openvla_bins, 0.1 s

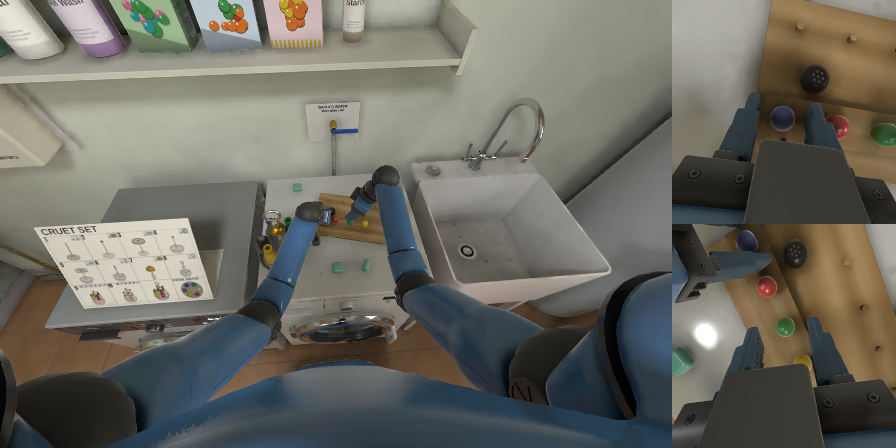R 59 -43 897, -37 38 85, 41 -75 51, 47. L -57 -31 951, 9 -2 100, 99 14 -9, 47. Base. Camera 813, 0 -56 -83

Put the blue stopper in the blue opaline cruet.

128 128 128 128 128 128 127 128 128 128 128 128 128 19 128 128 128
